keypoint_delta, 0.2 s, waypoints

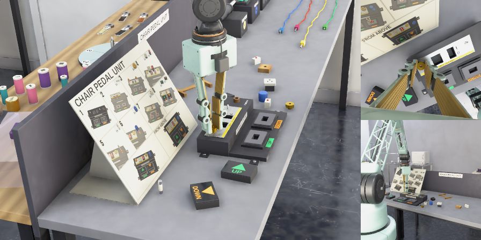R 43 782 1446, 0 100 0, 82 0 57, 23. Camera 864, -3 47 88, 100 6 0

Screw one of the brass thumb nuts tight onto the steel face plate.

R499501500516499524485499475
